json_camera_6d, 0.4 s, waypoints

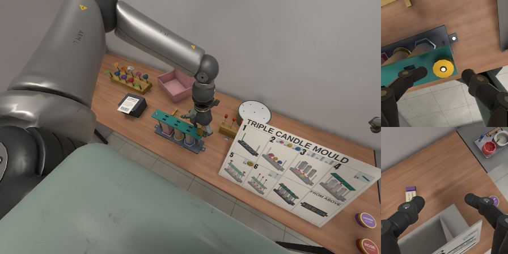R 594 32 458, 53 23 82, 52 67 -52, 52, tips 0 -36 145, 23 103 129, 0 34 146, -23 103 129. L 44 12 687, 1 56 83, 62 65 -44, 45, tips 0 32 145, 23 -102 129, 0 -31 146, -23 -103 129. Base. Head 29 56. Camera 1533, 0 -55 -83
{"right": {"position": [0.594, 0.032, 0.458], "rotation": [0.671, -0.703, -0.235, 0.523, 0.674, -0.522], "gripper": 0.052, "thumb": [0.000, -0.036, 0.145], "index": [0.023, 0.103, 0.129], "middle": [0.000, 0.034, 0.146], "ring": [-0.023, 0.103, 0.129]}, "left": {"position": [0.044, 0.012, 0.687], "rotation": [0.788, -0.514, 0.340, 0.616, 0.651, -0.444], "gripper": 0.045, "thumb": [0.000, 0.032, 0.145], "index": [0.023, -0.102, 0.129], "middle": [0.000, -0.031, 0.146], "ring": [-0.023, -0.103, 0.129]}, "base": [0.000, 0.000, 0.000], "head": [0.501, 0.980]}

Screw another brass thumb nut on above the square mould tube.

{"right": {"position": [0.594, 0.033, 0.458], "rotation": [0.671, -0.703, -0.235, 0.523, 0.674, -0.522], "gripper": 0.053, "thumb": [0.000, -0.036, 0.145], "index": [0.023, 0.102, 0.129], "middle": [0.000, 0.034, 0.146], "ring": [-0.023, 0.102, 0.129]}, "left": {"position": [0.044, 0.005, 0.676], "rotation": [0.787, -0.514, 0.341, 0.617, 0.650, -0.444], "gripper": 0.045, "thumb": [0.000, 0.033, 0.145], "index": [0.023, -0.102, 0.129], "middle": [0.000, -0.030, 0.146], "ring": [-0.023, -0.102, 0.129]}, "base": [0.000, 0.000, 0.000], "head": [0.500, 0.980]}
